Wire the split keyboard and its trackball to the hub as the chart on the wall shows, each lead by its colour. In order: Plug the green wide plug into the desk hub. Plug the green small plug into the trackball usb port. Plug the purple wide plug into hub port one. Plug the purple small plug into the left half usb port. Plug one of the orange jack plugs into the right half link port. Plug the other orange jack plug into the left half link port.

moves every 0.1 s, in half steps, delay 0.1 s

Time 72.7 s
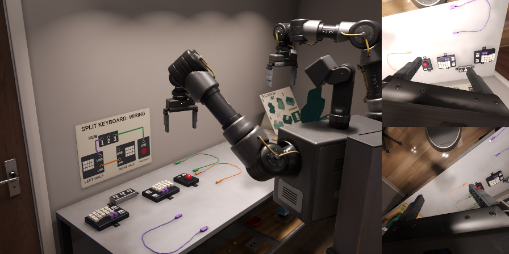C518 R598572629500600500409500458110e658516581 L493612604500600500409500458110e501541542

R500454500e500454500 L500456500e498454499
R501454498e500454500 L502454501e498454499
R501456498e500454500 L502456499e500454500
R500454500e500454500 L500452500e500452500
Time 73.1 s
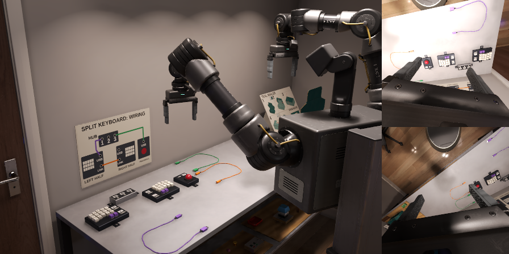C518 R598563629500600500409500458110e658507581 L493603604500600500409500458110e501532542

R502454501e500454500 L500454500e500454500
R500454500e500454500 L500454500e500456500
R500456500e500454500 L500456500e500456500
R500454500e500454500 L500454500e500454500
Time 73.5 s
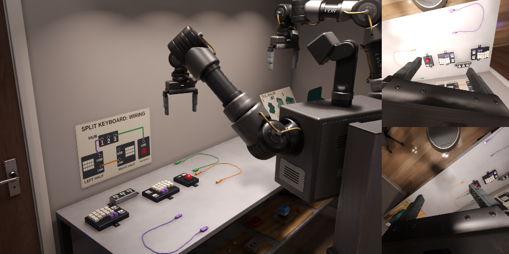C518 R598552629500600500409500458110e658496581 L493593604500600500409500458110e501521542

R500454500e500454500 L500454500e500454500
R500456500e502454501 L500456500e498456499
R502464501e503454503 L501462498e494458498
R502472501e503460505 L501472498e494464498
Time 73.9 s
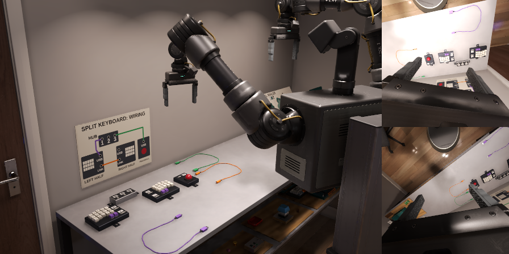C518 R598545629500600500409500458110e658489581 L493585604500600500409500458110e501514542

R500482500e501476504 L502482501e496478499
hold
hold
hold
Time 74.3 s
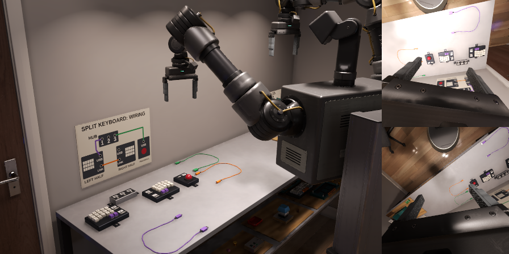C518 R598541629500600500409500458110e658484582 L493581604500600500409500458110e500509541

L500498500
hold
hold
B500500505
B500500518
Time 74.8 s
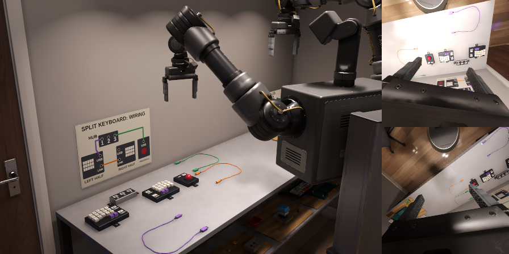C518 R598541629500600500409500458110e658484582 L493581604500600500409500458110e500509542

L499500498 B500500535
B500500551
R493498494 L494500492 B500500563
B500500570
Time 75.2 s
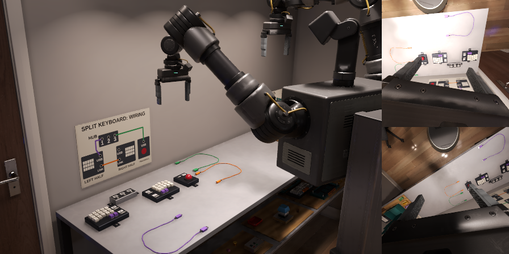C518 R587541626499600500414499449110e653484585 L484581589500600500414500449110e499509530

B500500574
B500500572
R504500501 B500500567
R504500501 B500500558
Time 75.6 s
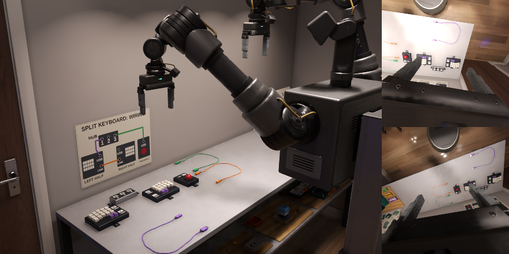C518 R563541613500600500428500431110e635484589 L472581554500600500428500430110e500509498

B500500545
B500500528
R503500503 L501500504 B500500512
R505500505 L504498509 B501500508
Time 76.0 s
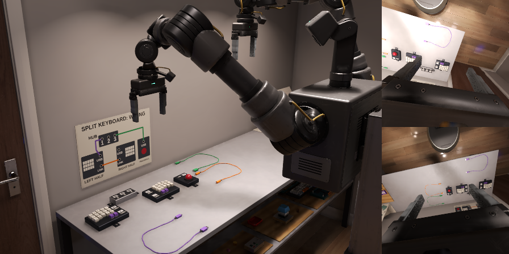C518 R554541606500600500435500424110e629484589 L469581539500600500435500424110e503509486

B504500516
L501498502 B506500529
L495502495 B509500541
B511501552
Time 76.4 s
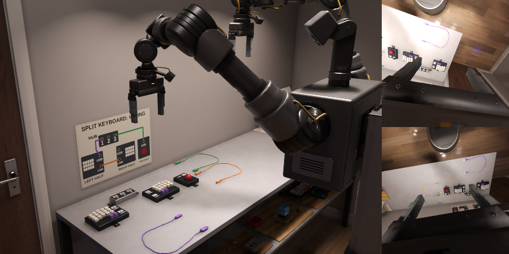C518 R549541605499600499439499421110e625484590 L468581533500600500439500421110e503509482

L496502493 B513501560
R497500497 L499500496 B514501568
B515501574
B516501579
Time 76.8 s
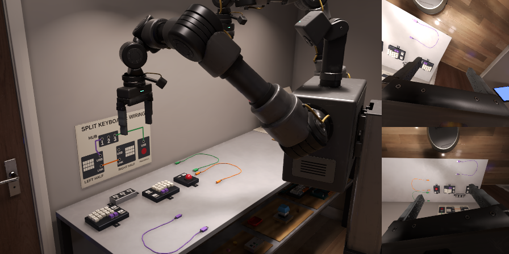C518 R530541591500600500454500411110e609484592 L463581506500600500454500411110e507509465

B517501581
B518501583
B517501581
B516501580
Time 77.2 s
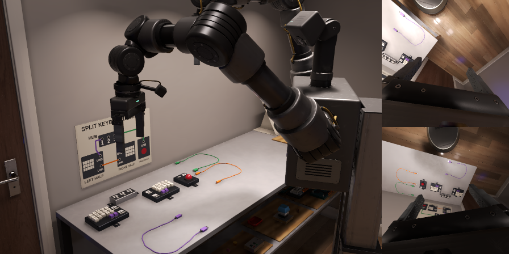C518 R508541568500600500479500402110e582484588 L465581468500600500479500402110e520509437

B515501575
B514501568
B513501559
B511501550
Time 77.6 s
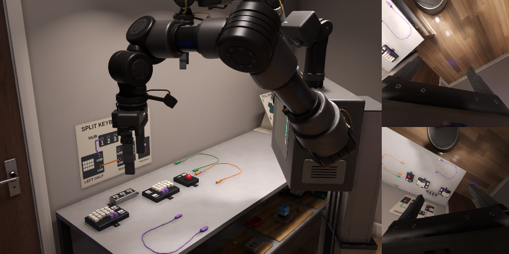C518 R497541549500600500497500400110e568484583 L473581443500600500497500400110e531509424

L499500504 B509501540
R501500504 B506500528
B504500517
R502498507 L501498504
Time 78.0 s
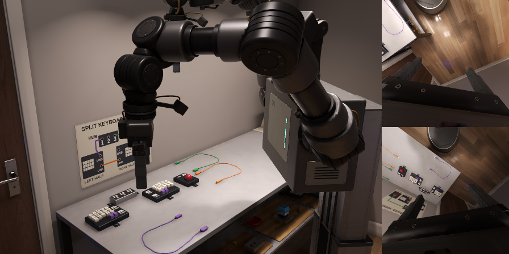C518 R492541537500600500507500400110e558484577 L479582429500600500508500400110e540509415

hold
hold
hold
R501500498 L500500500
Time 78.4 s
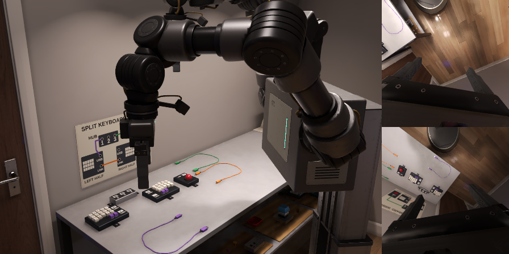C518 R492541537500600500508500400110e557484577 L479581429500600500508500400110e541509415

hold
hold
hold
hold
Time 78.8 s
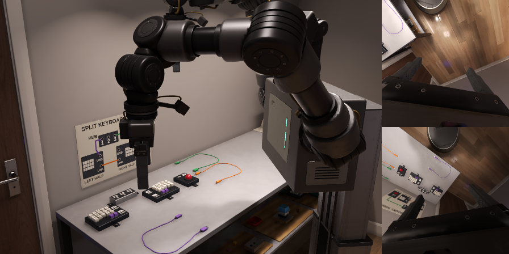C518 R492541537500600500508500400110e557484577 L479581429500600500508500400110e541509415

R502504509500508500500
R504512518500516500500
R505524535500532500500
R507534550499548502500
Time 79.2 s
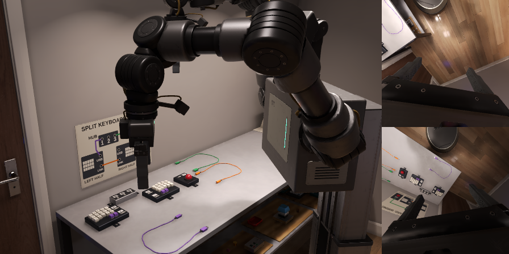C518 R492543540500600500498500400110e557483580 L479581429500600500508500400110e541509415

R508548570499566502500
R511560584501578502497e478506589
R512570594501588502500e453520614
R513574597503590503490e435536627
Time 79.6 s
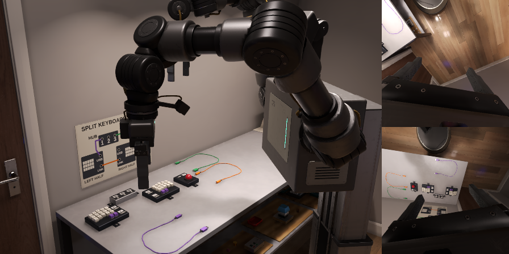C518 R494552552498600500456499410108e556483590 L479581429500600500508500400110e541509415

R513576599504590501500e428550630
R513576599506590502489e435558619
R515578597506592502500
R516578595508592502489
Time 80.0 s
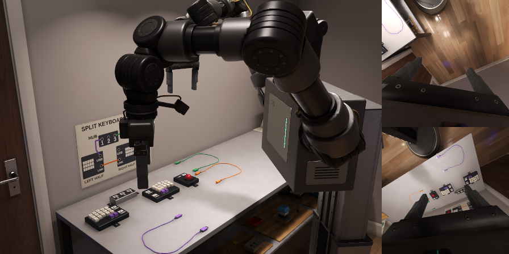C518 R496569574498600504409500459089e540495620 L479581429500600500508500400110e541509415

R518580596508592502500
R516578595508592500488
R516580595507592498500e488546567
R515582597509592498489e491548564
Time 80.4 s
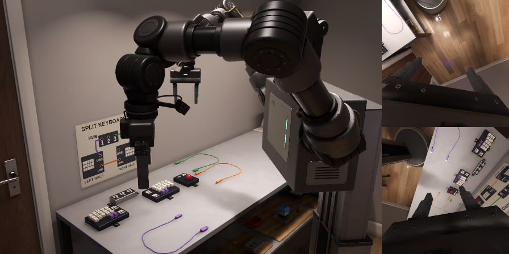C518 R499583590501600509401500513066e538502632 L479581429500600500508500400110e541509415

R518582596509592496500e491554564
R518582594510592494492e491560564
R518582594508592494500e495564565
R518584594508592492496e501568566
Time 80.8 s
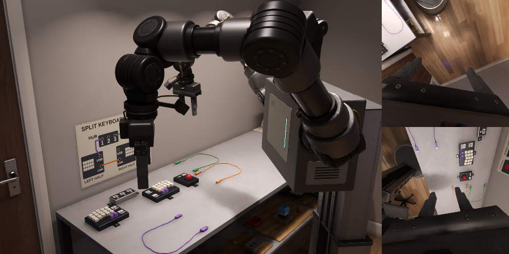C518 R502601611512599511433500574046e535516648 L479581429500600500508500400110e541509415

R519582592506590491500e505572566
R519584590505590489500e511576567
R519584590503592488500e519580567
R517586590501592488500e525590567
